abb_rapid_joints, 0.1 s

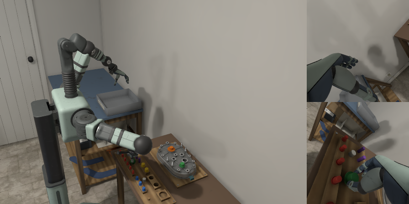R joints 90 54 47 127 13 22 -101, 351 -125 30, -1 0 -100, 50 86 0, 11, tips 13 22 104, 13 53 105, 6 37 60, -9 34 53. L joints 158 -11 -47 120 -45 -11 -11, 463 332 347, 0 0 -100, -100 0 0, 81, tips 13 10 103, 18 -89 104, 3 -89 105, -11 -90 102. Torso joints 825. Base. Camera -140 -1277 1108, 42 78 -47, 89 -46 3
T_ROB_R: MoveAbsJ [90.1,53.7,46.7,126.6,12.8,21.5,-101.1], vmax, fine, tool0;
T_ROB_R: g_MoveTo 10.7;
T_ROB_R: Set_thumb [12.8,21.7,104.3];
T_ROB_R: Set_index [13.2,52.9,105.0];
T_ROB_R: Set_middle [5.5,37.1,59.9];
T_ROB_R: Set_ring [-8.5,33.8,52.9];
T_ROB_L: MoveAbsJ [157.9,-10.9,-47.1,119.6,-45.0,-10.6,-11.2], vmax, fine, tool0;
T_ROB_L: g_MoveTo 80.6;
T_ROB_L: Set_thumb [12.6,10.3,103.3];
T_ROB_L: Set_index [17.8,-89.0,104.3];
T_ROB_L: Set_middle [3.4,-89.5,105.3];
T_ROB_L: Set_ring [-10.6,-90.1,102.1];
Set_torso [824.7];
Set_base [0.0,0.0,0.0];

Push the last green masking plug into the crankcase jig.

T_ROB_R: MoveAbsJ [95.0,55.1,47.1,129.7,16.8,21.1,-97.0], vmax, fine, tool0;
T_ROB_R: g_MoveTo 0.0;
T_ROB_R: Set_thumb [13.7,32.9,101.7];
T_ROB_R: Set_index [14.9,42.5,101.9];
T_ROB_R: Set_middle [5.5,37.1,57.9];
T_ROB_R: Set_ring [-8.5,33.8,51.0];
T_ROB_L: MoveAbsJ [157.9,-10.9,-47.2,119.6,-45.1,-10.6,-11.2], vmax, fine, tool0;
Set_base [-0.1,0.0,0.0];
